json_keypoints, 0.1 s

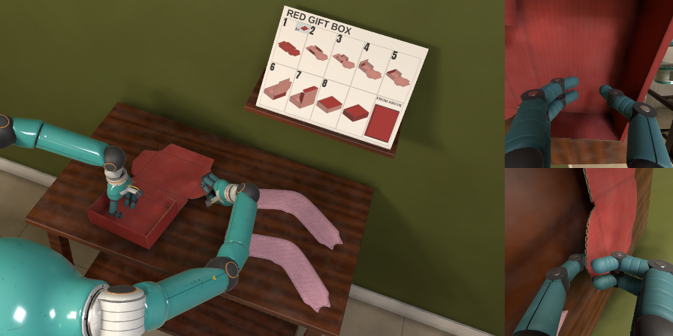R 697 -202 36, 33 66 -67, 31 60 74, 0, tips 0 0 146, 12 11 108, -12 12 108. L 506 -2 60, 2 -9 -100, -99 13 -4, 30, tips 0 24 145, 12 -23 146, -12 -23 146. Base. Camera -387 -546 1455, 66 12 -74, 32 -94 13
{"right": {"points": [657.4, -281.5, 117.2, 693.8, -208.2, 28.9, 700.0, -196.2, 43.6], "thumb": [0.0, 0.1, 145.6], "index": [11.5, 11.3, 107.9], "middle": [-11.5, 11.5, 107.9]}, "left": {"points": [502.8, 8.8, 179.2, 481.0, 0.9, 58.9, 530.2, -5.7, 60.6], "thumb": [0.0, 23.9, 145.1], "index": [11.5, -22.8, 146.4], "middle": [-11.5, -23.0, 146.4]}, "base": [0.0, 0.0, 0.000]}

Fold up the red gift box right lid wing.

{"right": {"points": [657.4, -281.4, 117.7, 693.9, -208.2, 29.4, 700.1, -196.2, 44.2], "thumb": [0.0, 0.2, 145.4], "index": [11.5, 12.0, 108.1], "middle": [-11.5, 12.2, 108.1]}, "left": {"points": [504.7, 3.7, 162.9, 482.8, -3.1, 42.5, 532.1, -9.9, 44.2], "thumb": [0.0, 24.7, 145.1], "index": [11.5, -22.7, 146.5], "middle": [-11.5, -23.7, 146.3]}, "base": [0.1, 0.0, 0.000]}
